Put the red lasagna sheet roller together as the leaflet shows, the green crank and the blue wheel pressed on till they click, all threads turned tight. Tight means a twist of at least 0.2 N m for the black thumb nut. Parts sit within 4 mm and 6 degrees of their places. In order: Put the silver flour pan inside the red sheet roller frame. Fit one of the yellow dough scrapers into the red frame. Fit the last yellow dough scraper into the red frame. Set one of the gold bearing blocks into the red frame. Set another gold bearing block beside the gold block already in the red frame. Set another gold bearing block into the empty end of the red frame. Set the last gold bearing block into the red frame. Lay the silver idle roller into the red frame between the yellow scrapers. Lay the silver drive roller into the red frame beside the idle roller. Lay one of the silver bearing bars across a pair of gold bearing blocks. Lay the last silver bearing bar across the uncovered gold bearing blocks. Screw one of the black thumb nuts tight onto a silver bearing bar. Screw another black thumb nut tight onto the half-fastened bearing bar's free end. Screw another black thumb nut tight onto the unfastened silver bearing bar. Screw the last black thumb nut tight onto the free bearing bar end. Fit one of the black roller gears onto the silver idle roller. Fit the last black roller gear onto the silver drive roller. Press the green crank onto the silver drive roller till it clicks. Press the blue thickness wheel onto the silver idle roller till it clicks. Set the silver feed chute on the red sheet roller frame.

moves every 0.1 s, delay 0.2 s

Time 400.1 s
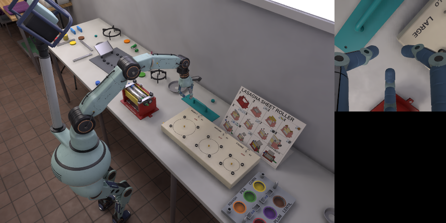C544 R532776579520598495440508420041t500471647i525514647m475514647e446697539

B501506500
B501508500
B501510500
B501512500
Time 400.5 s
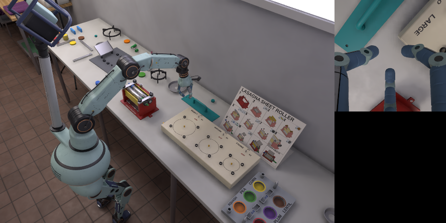C544 R531776581520598495440508420041t500471647i525514647m475514647e445697541

B501514500
B501515500
B502517500
B502518500
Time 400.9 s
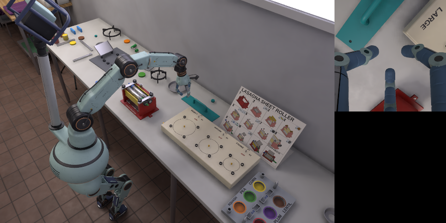C544 R528776585520598495440508420041t500471647i525514647m475514647e442697545

B502520500
B502522500
B502523499
B502524499
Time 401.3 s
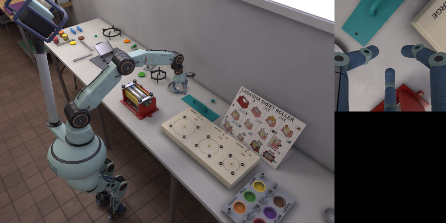C544 R523776591520598495440508420041t500471647i525514647m475514647e437697551

B502526500
B503528500
B503529500
B503531500
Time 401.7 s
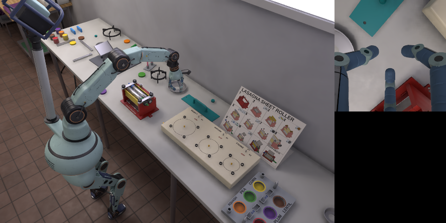C544 R516776599520598495440508421041t500471647i525514647m475514647e430697559

B503531500
B503532500
B503534500
B503535499
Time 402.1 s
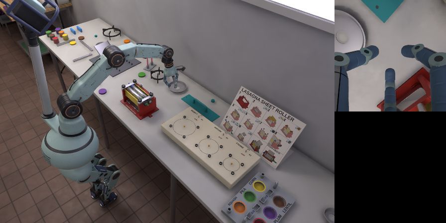C544 R507776609520598495440508421041t500471647i525514647m475514647e422697569

B503535499
B503536500
B504537500
B504538500
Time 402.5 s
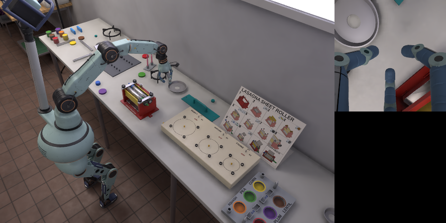C544 R498776621520598495440508421041t500471647i525514647m475514647e412697581

B504539500
B503539500
B503539499
B504539499
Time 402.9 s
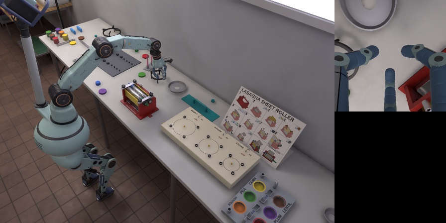C544 R487776634520598495440508421041t500471647i525514647m475514647e401697594

B504540500
B504540500
B504540500
B504541500
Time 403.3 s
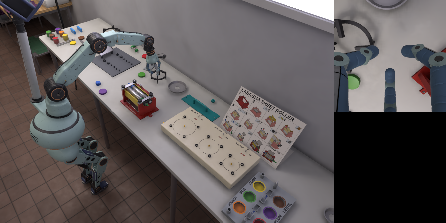C544 R476776647520598495440508421041t500471647i525514647m475514647e390697607

B503541500
B503540499
B504540499
B504540500
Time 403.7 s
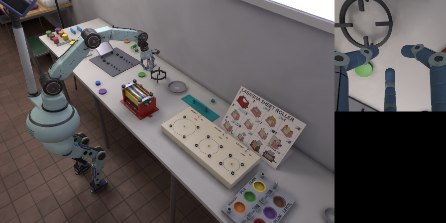C544 R465776661520598495440508421041t500471647i525514647m475514647e379697621

B504539500
B504539500
B504539500
B503538500
